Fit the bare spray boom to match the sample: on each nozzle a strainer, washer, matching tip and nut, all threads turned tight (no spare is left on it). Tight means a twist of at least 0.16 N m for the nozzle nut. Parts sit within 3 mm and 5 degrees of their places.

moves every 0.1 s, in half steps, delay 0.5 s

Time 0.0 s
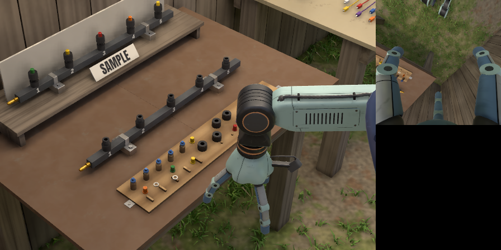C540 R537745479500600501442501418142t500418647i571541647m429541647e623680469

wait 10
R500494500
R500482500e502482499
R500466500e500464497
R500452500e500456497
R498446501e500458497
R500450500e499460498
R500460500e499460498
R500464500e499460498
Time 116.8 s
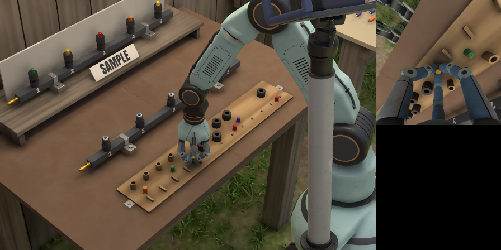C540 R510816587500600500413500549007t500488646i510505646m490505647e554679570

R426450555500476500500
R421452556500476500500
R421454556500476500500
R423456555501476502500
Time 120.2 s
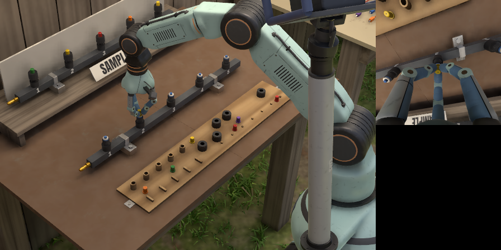C540 R469797616500600500400500497007t500488646i510505646m490505646e539697580

Rt500484500i514508500m486508500
Rt500487500i512507500m488507500
Rt500491500m491506500
Rt500498500i503502500
Ri501501500
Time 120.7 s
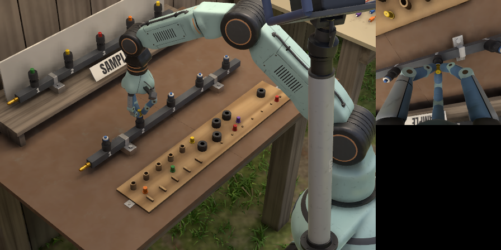C540 R469797616500600500400500497012t500485646i512507647m488506647e539697580

R500498500
R500494500
R500486500500498500500
R507476499500490500500
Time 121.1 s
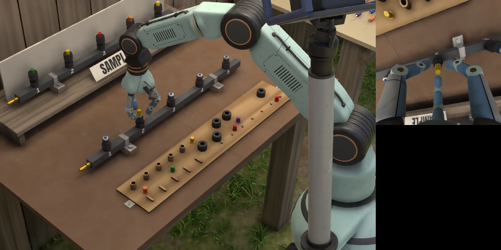C540 R469797616500600500400500497038t500472647i524513647m476513647e539697580

R518472500500480500500
R541478498500476500500
R562488498500476500500
R584504498500476500500
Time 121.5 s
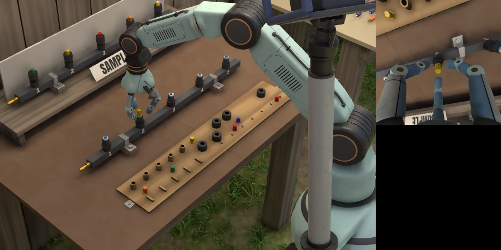C540 R469795616500600500400500496040t500472647i524514647m476514647e540697580

R598518496500476500500
R602526495500478500500
R602530495499476498500
R601532497499476498500
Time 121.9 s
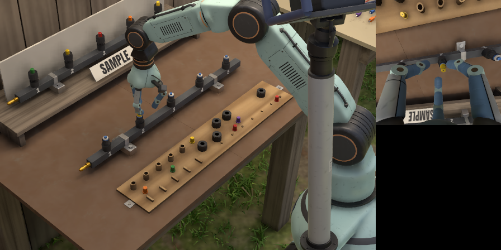C540 R478791616500600500402500480040t500472647i524514647m476514647e546690579

R601536497502476499500
R598536496502476499500
R590532496499476498500
R574530496499478498500
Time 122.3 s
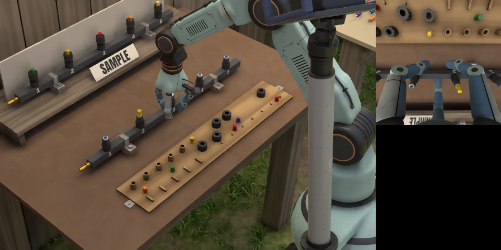C540 R499796615499600500407499463040t500472647i524514647m476514647e557680577

R554526498502480499500
R534522499502486499500
R518516500
R508510501
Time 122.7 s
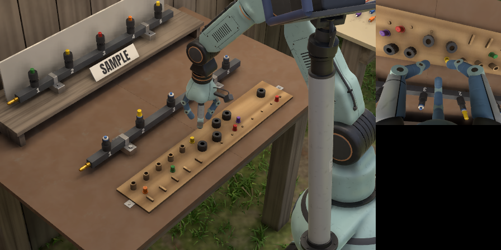C540 R520803614499600500415499447040t500472647i524514647m476514647e565676577

R503504500
hold
hold
hold
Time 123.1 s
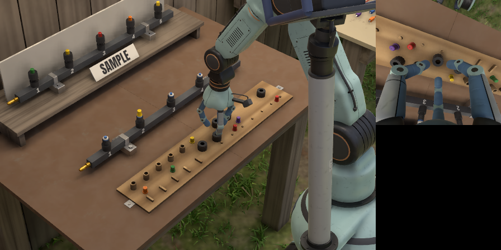C540 R529808613500600500421500438040t500472647i524514647m476514647e567675578

R500512500
R499522498
R499532498
R500536500
R500528500
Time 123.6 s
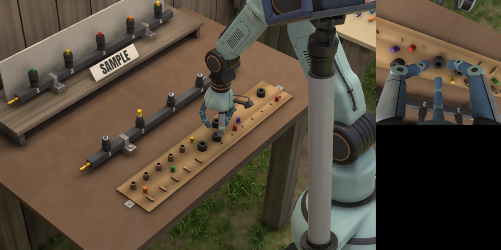C540 R529809613500600500421500438040t500472647i524514647m476514647e566676578

R500518500
hold
R500502500
hold
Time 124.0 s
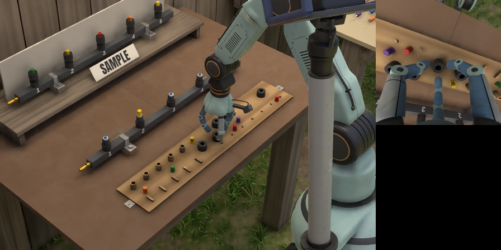C540 R529815613500600500421500438040t500472647i524514647m476514647e563679581

hold
Rt500505500i496498500m505497500
hold
Rt500505500i496497500
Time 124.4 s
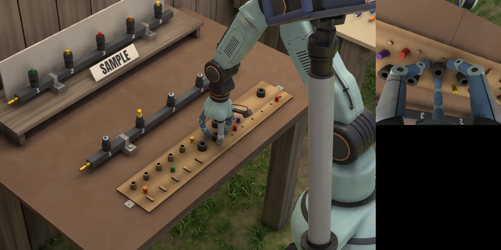C540 R529817613500600500421500438040t500472647i524514647m476514647e562680582

Rt500505500i496497500m505497500
Rt500505500i496497500m505497500
Rt500505500i495498500m505497500
Rt500504498i494497497m506497497
Rt500512494i484491491m515491491
Rt500519489i476486484m524486483
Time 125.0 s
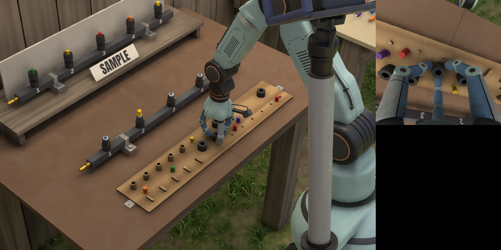C540 R529817613500600500421500438030t500477647i520512647m480511647e562680582

Rt500521489i474485483m526485482
R500498500m525485483
R500496500
R500492500
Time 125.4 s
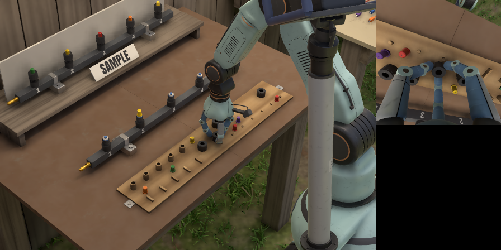C540 R529817613500600500421500438024t500480647i518510646m483510647e562680582

R500486500
R494478500500492500500
R483472502500478500500
R464466502500468500500
